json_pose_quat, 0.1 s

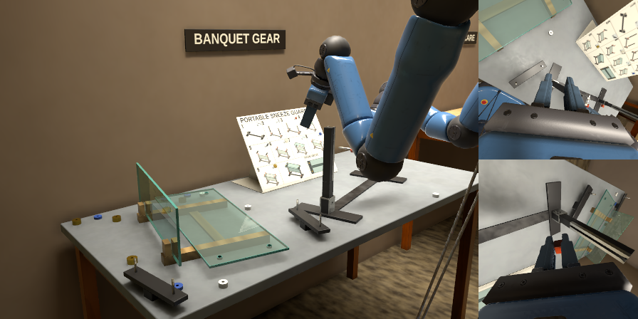R 558 -190 202, 4 62 -78, -40 72 56, 16. L 548 64 326, 50 -8 -86, 48 -80 36, 26. Base. Camera -326 948 532, 78 -57 -25, -59 -80 -2
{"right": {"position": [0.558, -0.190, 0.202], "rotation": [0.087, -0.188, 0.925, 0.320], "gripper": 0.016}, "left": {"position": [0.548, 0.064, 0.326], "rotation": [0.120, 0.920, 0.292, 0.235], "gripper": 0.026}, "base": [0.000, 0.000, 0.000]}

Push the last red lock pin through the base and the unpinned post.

{"right": {"position": [0.556, -0.188, 0.199], "rotation": [0.088, -0.187, 0.927, 0.314], "gripper": 0.000}, "left": {"position": [0.549, 0.061, 0.326], "rotation": [0.116, 0.920, 0.290, 0.237]}}
